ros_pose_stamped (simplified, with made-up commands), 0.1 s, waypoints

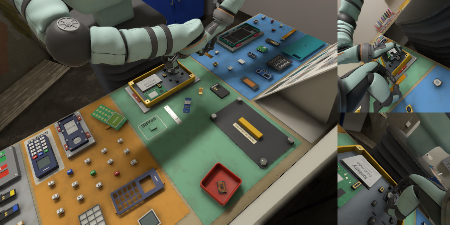R 308 42 20, 0 0 -100, -100 0 0, 7, tips 15 25 90, 15 52 92, 6 38 53. L 356 155 59, 0 0 -100, 0 100 0, 1, tips 15 -28 91, 15 -46 92, 5 -36 58. Base. Camera 771 -242 500, -53 28 -80, 57 82 -9
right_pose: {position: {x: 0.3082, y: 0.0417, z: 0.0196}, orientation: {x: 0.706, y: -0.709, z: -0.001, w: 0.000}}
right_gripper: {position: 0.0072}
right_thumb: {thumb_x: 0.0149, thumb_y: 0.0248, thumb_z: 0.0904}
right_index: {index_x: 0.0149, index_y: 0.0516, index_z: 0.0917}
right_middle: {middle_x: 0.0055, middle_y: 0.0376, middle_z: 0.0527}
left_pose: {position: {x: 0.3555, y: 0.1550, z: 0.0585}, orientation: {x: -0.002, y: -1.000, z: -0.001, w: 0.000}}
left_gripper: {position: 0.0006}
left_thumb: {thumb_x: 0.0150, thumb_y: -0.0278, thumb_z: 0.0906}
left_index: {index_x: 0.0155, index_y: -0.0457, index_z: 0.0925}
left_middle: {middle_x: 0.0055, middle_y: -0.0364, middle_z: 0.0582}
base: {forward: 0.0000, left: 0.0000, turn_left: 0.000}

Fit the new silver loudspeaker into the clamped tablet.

right_pose: {position: {x: 0.3088, y: 0.0406, z: 0.0168}, orientation: {x: 0.705, y: -0.709, z: -0.001, w: 0.000}}
right_gripper: {position: 0.0000}
right_thumb: {thumb_x: 0.0155, thumb_y: 0.0317, thumb_z: 0.0875}
right_index: {index_x: 0.0159, index_y: 0.0456, index_z: 0.0887}
right_middle: {middle_x: 0.0055, middle_y: 0.0376, middle_z: 0.0526}
left_pose: {position: {x: 0.3556, y: 0.1555, z: 0.0583}, orientation: {x: -0.002, y: -1.000, z: -0.001, w: 0.001}}
left_gripper: {position: 0.0009}
left_thumb: {thumb_x: 0.0161, thumb_y: -0.0322, thumb_z: 0.0891}
left_index: {index_x: 0.0161, index_y: -0.0413, index_z: 0.0901}
base: {forward: -0.0001, left: 0.0000, turn_left: 0.000}
